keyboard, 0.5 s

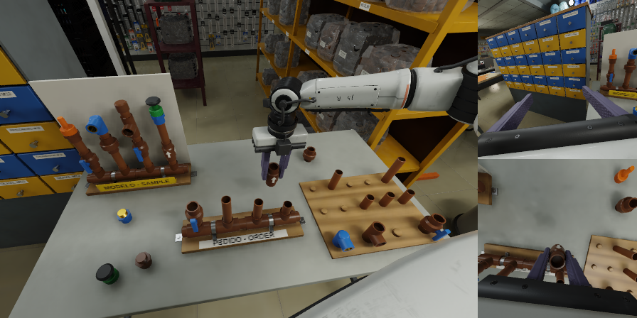R 100 471 405, -1 100 1, 99 0 14, 39. L -584 365 38, -57 21 79, 81 0 58, 128. Base. Head -24 45. Camera 607, 0 71 71, 100 0 0

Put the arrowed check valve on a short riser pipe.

R> d31 r35 s79 x9
